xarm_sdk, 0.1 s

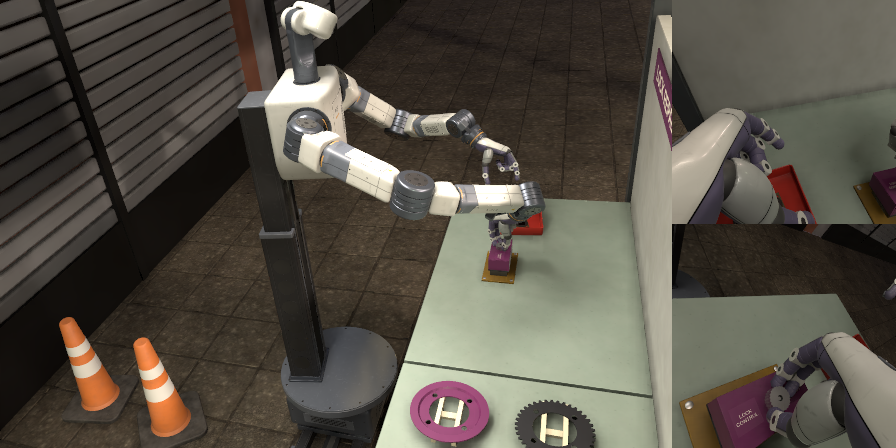R 587 -187 84, 0 -1 -100, -46 89 -1, 17, tips 14 31 124, 24 63 125, 6 63 125, -10 43 56, -22 42 51. L 605 26 184, 10 -56 -82, -98 7 -17, 49, tips 15 -3 125, 15 -90 126, 6 -44 74, -10 -40 66, -22 -39 59. Base. Camera 462 -1702 1101, -19 84 -51, 98 15 -13
right.set_servo_cartesian([587.1, -186.9, 84.0, -179.7, -0.1, -152.4])
right.set_gripper_position(153)
right.move_thumb(13.8, 31.1, 123.8)
right.move_index(23.5, 63.4, 125.1)
right.move_middle(5.7, 63.4, 124.7)
right.move_ring(-9.8, 43.2, 56.0)
right.move_little(-21.9, 42.0, 50.7)
left.set_servo_cartesian([605.3, 25.8, 184.0, -168.3, -33.0, -100.6])
left.set_gripper_position(431)
left.move_thumb(15.3, -3.3, 124.5)
left.move_index(14.9, -90.4, 125.8)
left.move_middle(6.2, -43.6, 74.2)
left.move_ring(-10.1, -40.5, 66.0)
left.move_little(-21.8, -39.4, 59.2)
base.move(0.0, 0.0, 0.0)

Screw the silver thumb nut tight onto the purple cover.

right.set_servo_cartesian([588.1, -186.3, 82.8, -179.7, -0.1, -157.9])
right.set_gripper_position(24)
right.move_thumb(14.8, 45.2, 119.8)
right.move_index(22.7, 55.3, 122.3)
right.move_middle(6.3, 57.2, 122.0)
right.move_ring(-10.1, 42.6, 55.8)
right.move_little(-21.4, 41.5, 51.0)
left.set_servo_cartesian([606.1, 25.8, 183.4, -168.4, -33.0, -100.6])
left.set_gripper_position(429)
left.move_thumb(15.4, -3.1, 124.6)
left.move_index(14.9, -90.3, 125.8)
left.move_middle(6.3, -43.7, 73.6)
left.move_ring(-10.1, -40.2, 65.3)
left.move_little(-21.3, -39.5, 58.4)
